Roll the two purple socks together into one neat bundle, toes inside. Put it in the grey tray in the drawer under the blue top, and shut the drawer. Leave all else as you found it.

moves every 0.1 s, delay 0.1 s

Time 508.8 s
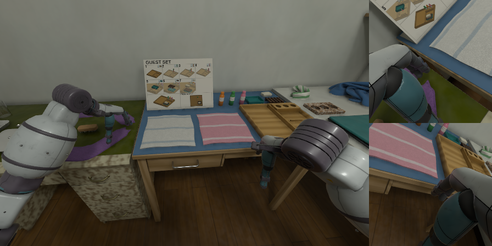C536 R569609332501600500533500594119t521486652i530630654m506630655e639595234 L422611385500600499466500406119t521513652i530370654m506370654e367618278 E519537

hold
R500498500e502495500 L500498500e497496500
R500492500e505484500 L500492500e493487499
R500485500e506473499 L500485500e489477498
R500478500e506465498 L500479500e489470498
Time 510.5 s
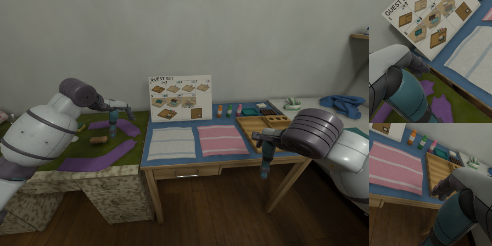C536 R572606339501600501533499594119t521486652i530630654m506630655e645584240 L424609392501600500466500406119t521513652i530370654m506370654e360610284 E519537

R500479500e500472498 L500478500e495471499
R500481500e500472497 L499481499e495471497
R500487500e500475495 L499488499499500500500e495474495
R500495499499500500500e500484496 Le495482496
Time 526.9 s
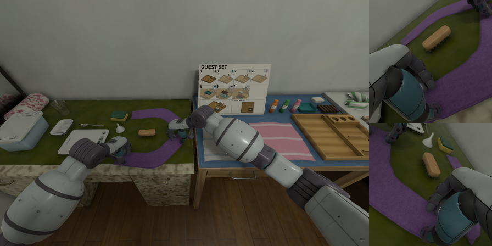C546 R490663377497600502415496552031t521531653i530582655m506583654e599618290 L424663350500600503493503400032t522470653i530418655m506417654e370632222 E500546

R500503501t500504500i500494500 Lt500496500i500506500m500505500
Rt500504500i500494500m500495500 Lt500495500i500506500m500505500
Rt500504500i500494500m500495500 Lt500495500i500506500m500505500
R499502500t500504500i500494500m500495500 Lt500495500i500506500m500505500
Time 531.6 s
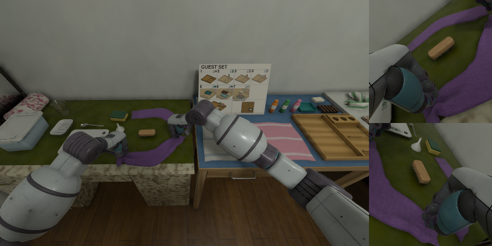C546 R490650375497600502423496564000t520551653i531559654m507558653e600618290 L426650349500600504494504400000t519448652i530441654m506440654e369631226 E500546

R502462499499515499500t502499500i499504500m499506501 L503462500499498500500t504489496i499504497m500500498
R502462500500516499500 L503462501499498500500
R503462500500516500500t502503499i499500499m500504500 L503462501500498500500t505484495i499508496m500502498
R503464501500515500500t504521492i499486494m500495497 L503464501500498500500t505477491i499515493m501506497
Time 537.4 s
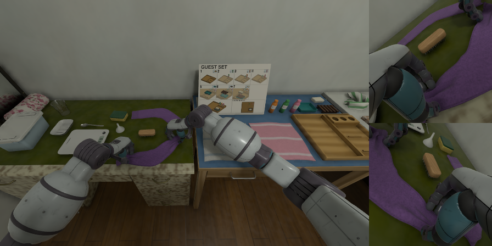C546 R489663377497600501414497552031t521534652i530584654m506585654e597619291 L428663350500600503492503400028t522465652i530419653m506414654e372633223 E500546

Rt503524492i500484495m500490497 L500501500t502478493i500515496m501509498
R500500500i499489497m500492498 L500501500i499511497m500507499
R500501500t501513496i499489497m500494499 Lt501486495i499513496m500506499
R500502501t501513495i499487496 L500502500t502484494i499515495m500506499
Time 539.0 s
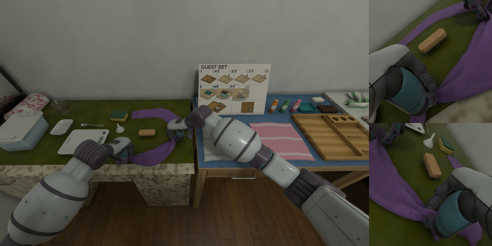C546 R489663377497600502414496551000t523554650i530573654m506567651e597619291 L428663350500600504492504400000t524449650i531428654m506431652e372634223 E500546

L500503500
Li499521492
Ri499479492 Lt502476490
Rt502522490 Lm500506498
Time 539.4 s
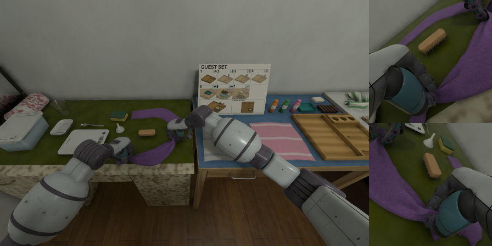C546 R489663377497600502414496551000t523554650i530573654m505566652e597619291 L428663350500600504492504400000t523449650i530429654m506432652e372634223 E500546

Rm501494498 Li498521491
Lt502475489i498522491
Ri499479492 L500503501m501506497
Lt502475489
Ri499478491 L500503500
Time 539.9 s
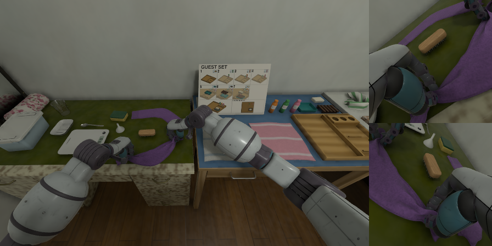C546 R488663377497600502414496551000t523553650i529572654m506566652e597619291 L427663350500600504492504400000t524449651i532429655m506434652e372634223 E500546

Rt503524489m500494497
Lt501474489i496522491
hold
R501503501 Lm500506497
Lt502474488i499524490
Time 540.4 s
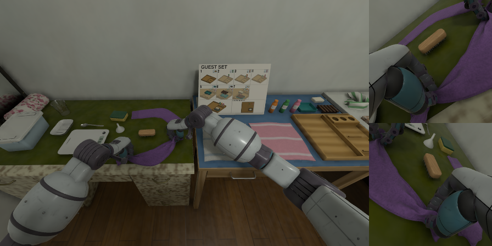C546 R488663377497600502414496551000t522553650i528572654m505565652e597619291 L428663350500600504492504400000t523448651i530429655m506434652e372634223 E500546

hold
Lm501507497
hold
R501502501 L500502500
R501497501 L500498500
R500490500500501500500 L501491500
R499479497500506500500 L503479499
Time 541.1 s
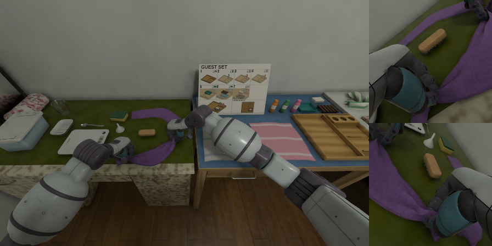C546 R489663377497600502414497551000t522553650i528572654m505565652e597619291 L428663350500600504492504400000t524448652i532429655m506434653e372633223 E500546

R499470493500511500500 L505469497500499500500
R499465492500514499500 L506464496500498500500t502473488
R500464494500514500500 L506465496
R500464497500514500500 L505465499499498500500
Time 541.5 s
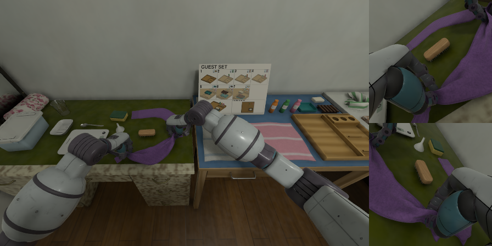C546 R488652375497600502421497562000t522553650i528572654m505565652e598618290 L429652349500600504494504400000t524448652i532429655m506434653e371632226 E500546

R502466499499514499500 L504465500499498500500
R502465500499515499500 L503464501500498500500
R502465500500515500500 L503465501500498500500i497524490
R502464500500515500500 L503465500499498500500
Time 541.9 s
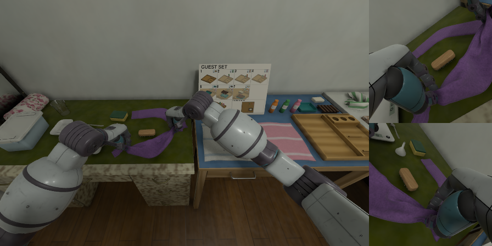C546 R489637374498600503436497576000t521553650i528572654m505565652e597617292 L431637348500600504496504400000t524448652i532429655m506434653e371631233 E500546

R502466500500513499500 L503467501499498500500
R501478501500508499500e495492510 L501478501m500507497
hold
L500500500
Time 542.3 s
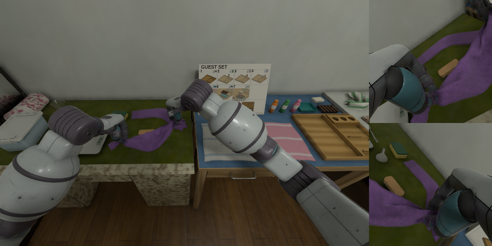C546 R490625374498600504450496587000t521553650i528572654m505565652e594615296 L432625349500600504499504400000t523448652i529429655m506434653e371629242 E500546

Li499525490
hold
Lt503472487
Lt504471487m501507497
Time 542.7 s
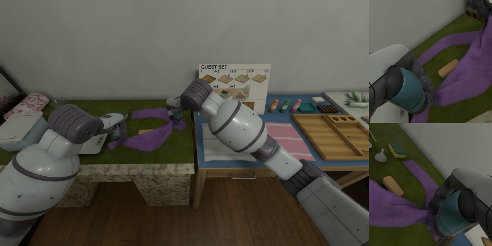C546 R490625375499600503450496587000t521553650i528572654m505565652e594615296 L432625349500600503499503400000t522449652i524429655m505435653e371629242 E500546

R500500500500501500500
hold
Li504525489
hold
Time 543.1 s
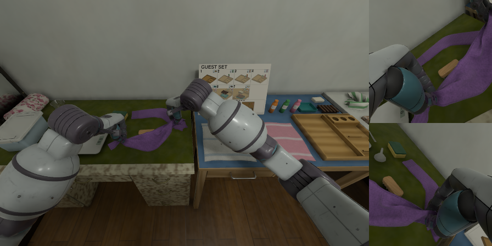C546 R490625375499600503451496587000t521553650i528572654m505565652e594615296 L432625349500600503499503400000t522449652i526430655m506435653e371629242 E500546

Lm501508496
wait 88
R501500502 L500500503
R503502513503505501500 L501502522503499499500
R505505525506510502500 L502504543506498497500
R506507532507512503500 L503506556507499496500
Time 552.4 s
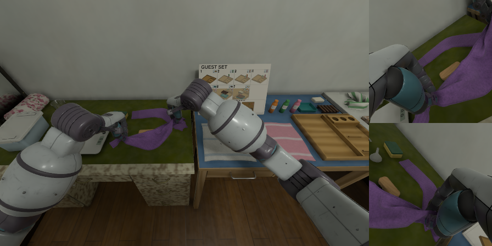C546 R491625378498600506455494589000t521554650i528572654m505565652e594615296 L432625355501600506500506400000t522449652i526430655m506435653e372629244 E500546

R506507534507512503500 L503506558507499495500
R505506534508513503500 L503505558508499495500
R505506533509513502500 L503505557508498496500
R506506533509513502500e490506499 L503505557508498496500
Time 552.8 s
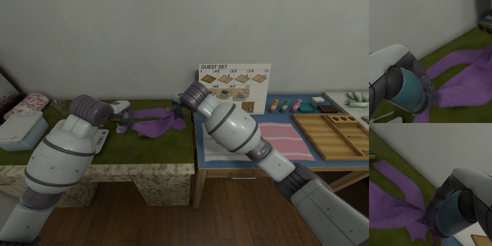C546 R493627392496599516471484594000t521554650i528572654m505565652e590618295 L434627378507599514502514401000t522449652i526430655m506435653e380631254 E500546

R506507533509513503500e489505500 L503505557509498496500
R506507534509513503500 L503506558509499496500
R506507534509513503500 L503506558509499496500
R505506533508513502500 L503505557509498495500
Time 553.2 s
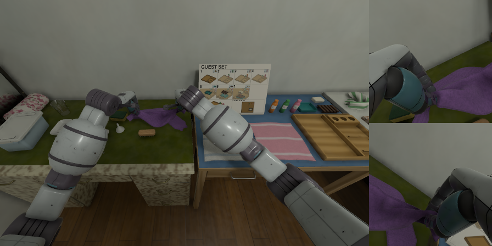C546 R495630406497596528489472595000t521554650i528572654m505565652e585620295 L435630401512596524505523403000t522449652i526430655m506435653e389632265 E500546

R505507533508513502500 L503505557508498495500
R505507533509513502500e479504503 L503505557508498496500
R506508534509514503500e479503503 L503506557509498496500
R505507533509514503500e477502505 L504506557509498496500
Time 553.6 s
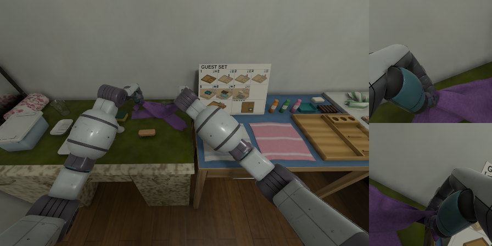C546 R498632420500592538506462592000t521554650i528572654m505565652e577622296 L437632425517593533509532406000t522449652i526430655m506435653e398630277 E500546

R505507533509513502500 L503506558509498496500
R504507533509513502500 L502505558509498496500
R504508534509513503500 L502506556508498496500
R504510531508514503500 L502509553508498496500
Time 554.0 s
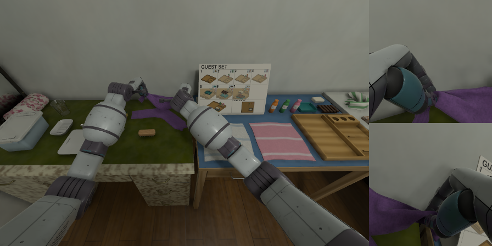C546 R500635434504588548524453585000t521554650i528572654m505565652e568622299 L439634448522588542513541409000t522449652i526430655m506435653e408624290 E500546

R503515524507515504500 L501513545507498496500
R498521507505514506500e474503498 L499521521504498497500
R495526490502513508500e480510491 L495524497500498498500
R493524478498510507500 L492525479496499500500
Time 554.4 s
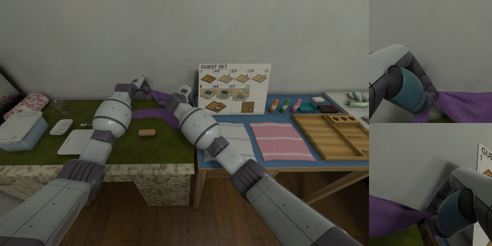C546 R501641441507584553543449574000t521554650i528572654m505565652e556622300 L439641462525584548517545412000t522449652i526430655m506435653e416617300 E500546

R491520473495508506500 L491519474494499501500
R490517472492506506500 L491518472492499502500
R491518473491505506500 L492518473490499502500
R493515477490504505500 L492515476489500502500
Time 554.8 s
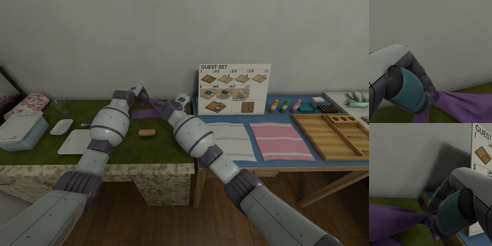C546 R498650430504589546556460573000t521554650i528572654m505565652e550628295 L435650451523589540517537409000t522449652i526430655m506435653e413623294 E500546

R492512479489502504500 L493512480489500503500e487499495
R493509481488501504500 L493510481489500504500
R494509481488501504500e496501499 L493509482488500504500
R494509481488500504500 L494509482487500504500
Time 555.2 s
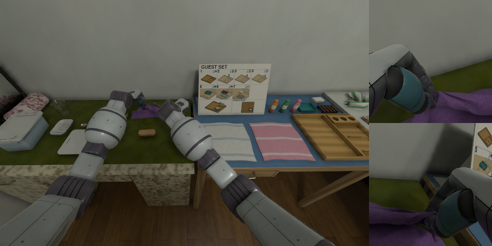C546 R494655421499595532560474576000t521554650i528572654m505565652e547631291 L432655442519594527516524404000t522449652i526430655m506435653e408624290 E500546

R494509482487500504500 L494509482487500504500
R494510482487500504500 L494509482487500504500
R494509483488500503500 L494508483488500504500
R496506488492500502500 L496505489492500502500
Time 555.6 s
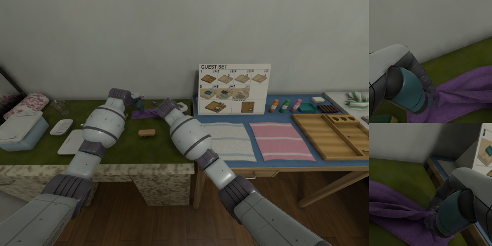C546 R491659413493598516561491579000t521554650i528572654m505565652e545631290 L429659434514599510515508401000t522449652i526430655m506435653e406623290 E500546

L498502495496500501500
hold
hold
hold
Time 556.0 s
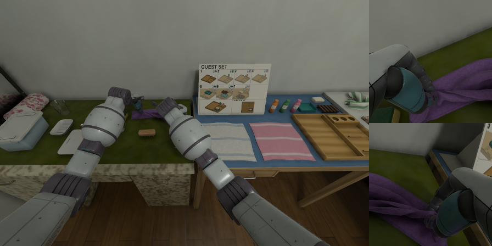C546 R491660410492599511561496579000t521554650i528572654m505565652e543631290 L429659432512599505515503401000t522449652i526430655m506435653e405622291 E500546

Rt503520491i502481492m501497498 Lt503475489i503521491m501505497
Rt502503498i502494497m501506501 Lt501492496i503507496m500495499
Rt500484502i501509500m501516502 Lt499513501i503489500m500485501
Rt499477503i500514500m500516502 Lt498521501i501484499m500481501
Rt499475503i500516501m500515502 Lt497523502i501484500m500483502
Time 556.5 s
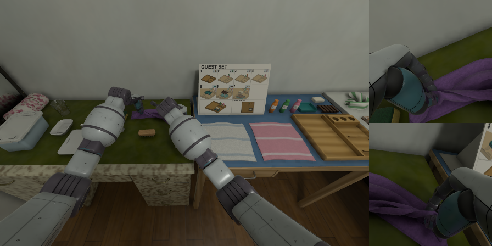C546 R491660410492599511561496579000t522551650i530572654m506571653e543631290 L429659432512599505515503401001t523450652i529428654m506429653e405622291 E500546

Rt499487502i500508501 Lt499513501i500491500m500492501
Rt500496500m500504500 Lt500504500i500498500
Lt500499500
Rt500501500 Li500501500
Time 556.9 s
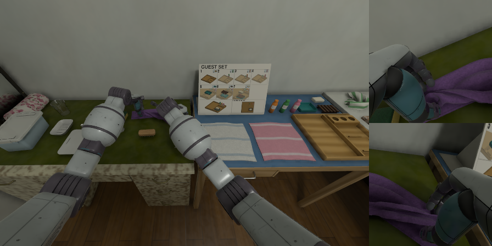C546 R491660410492599511561496579036t522530653i530586655m506586654e543631290 L429659432512599505515503401037t521470653i530414654m506414655e405622291 E500546

hold
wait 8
R500494500500496500500 L500494500
R500482500500490499500 L500484500500499501500
R501477501500485498500 L501479501500498501500
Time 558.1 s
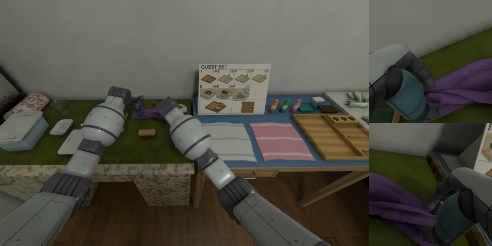C546 R491658410492599511558496581036t521530653i530586655m506586654e544631290 L429658431512599505515503401035t521470653i530414654m506414655e405622291 E500546

R500483502500483498500 L502484501499498501500
R499493502500482499500 L502493501499498502500
R498498503501481499500e522498503 L502498502499498502500
R498499503501481499500 L502500502500498502500
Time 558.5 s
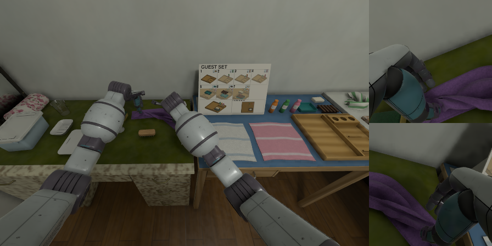C546 R490653411493599509537494593036t521530653i530586655m506586654e550630292 L429653432510599505518503402035t521470653i530414654m506414655e405620293 E500546

R499500504500481499500 L502500501500498501500
R498499503500481500500 L502501501500498501500
R499500503500481499500 L501501501499497502500
R498500502500481499500 L502500502
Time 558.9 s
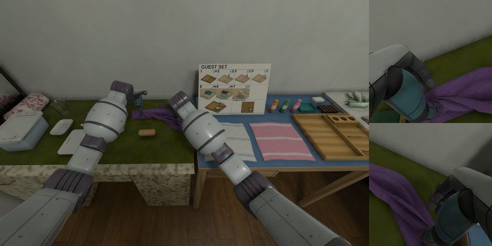C546 R490653412493599507511494599036t521530653i530586655m506586654e558629293 L430653433508600504521503402035t521470653i530414654m506414655e406620294 E500546

R499500503500481499500 L503500501500498502500
R498499503501481500500 L502500501500498502500
R499499503501481500500 L502500501500498502500
R498500503500481499500 L502500502500498501500
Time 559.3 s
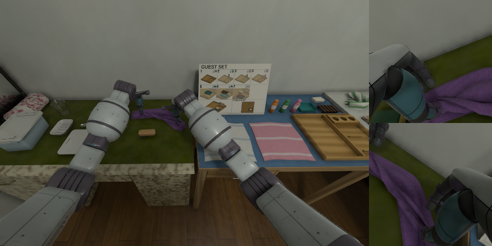C546 R489653413494600506484493598036t521530653i530586655m506586654e564626295 L430653433505600504524503403035t521470653i530414654m506414655e408620294 E500546

R498501503500481499500 L502501501499498501500
R498500503500482499500 L502500501499498502500
R499500503500482499500 L501500502500498502500
R498500503500481499500e509485512 L502500502500498502500
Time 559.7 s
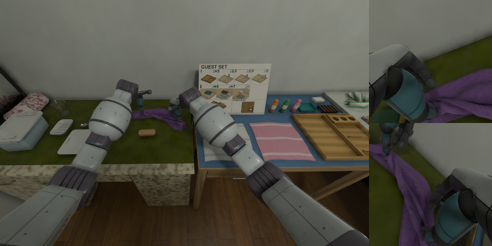C546 R488653414495600504459494591036t521530653i530586655m506586654e569622298 L431653433503600503526502404035t521470653i530414654m506414655e410620296 E500546

R498500503500481499500 L502500501500498501500
R498502503500481499500 L502502501500498501500
R498504503500481500500 L501506501499497502500
R499511502500482499500 L501510501
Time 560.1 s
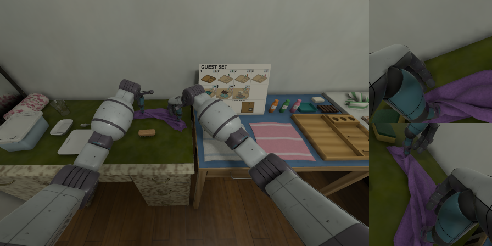C546 R487653415497600503436495577036t521530653i530586655m506586654e572617303 L432654434501600503529503404035t521470653i530414654m506414655e411619296 E500546

R499517501500484499500 L502515501500498502500
R499517500499489499500 L500516500
R499509500499495500500 L500509500
L499501500
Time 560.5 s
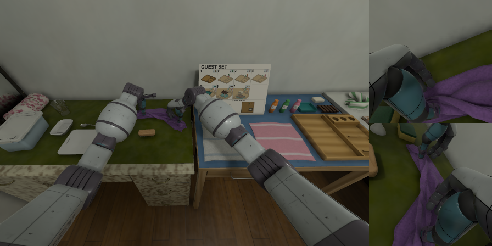C546 R487659415498600502422497563036t521530653i530586655m506586654e570614305 L432659434499600503532503405035t521470653i530414654m506414655e413620296 E500546

hold
hold
R501501500
R501505500 L500505500
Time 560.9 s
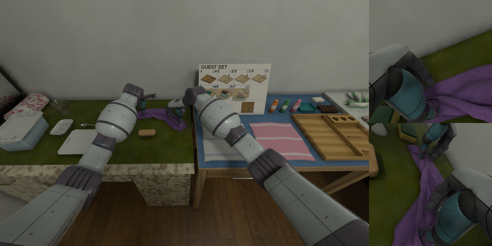C546 R487659415498600502422497563036t521530653i530586655m506586654e570614306 L432659434499600503532503405035t521470653i530414654m506414655e413620296 E500546

R501509500 L499508500
R500509500 L500508500
R500505500 L500505500
R500503500 L500504500
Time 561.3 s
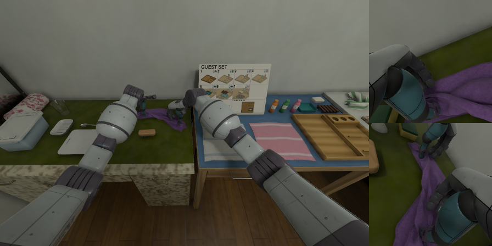C546 R487662415498600502422497563036t521530653i530586655m506586654e570614305 L432661434499600503532503405035t521470653i530414654m506414655e413621296 E500546

hold
Ri500500499
hold
Lt500501500
hold
Ri500499500
R501503497501501501500 L502501500500501500500
R504502492501502501500 L506501498500503500500
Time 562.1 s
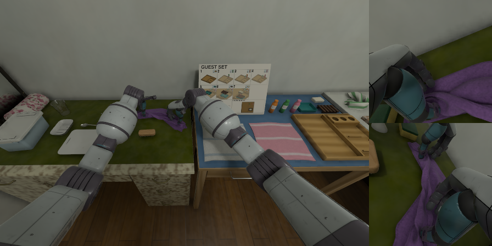C546 R487662415498600502422497563035t521530653i530586654m506586654e570614305 L432662434499600503532503405035t521470653i530414654m506414655e414621296 E500546

R508503485500505500500 L511502495500505500500
R511503478500508500500t501499500i500500501 L516502493500508500500
R512503473500510500500 L519502492500510500500t501501500
R511503470499511500500t501498500 L520502491500511500500
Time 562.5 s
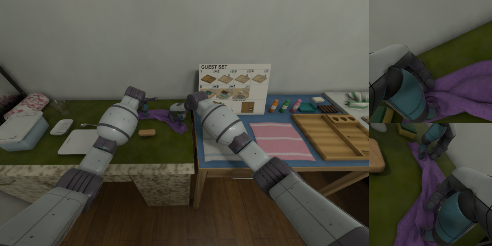C546 R490662409498600503427496569033t521533653i530586655m506586654e575619301 L437662432499600503523503403035t521469653i530414654m506414655e413622295 E500546

R509503470499512500500t501497500 L520502491500511500500
R507503470499512500500t501496500 L519502492500512500500t501502500
R506504469500512500500 L519502492500513499500
R504503469500513500500t501496501 L520503492500513499500
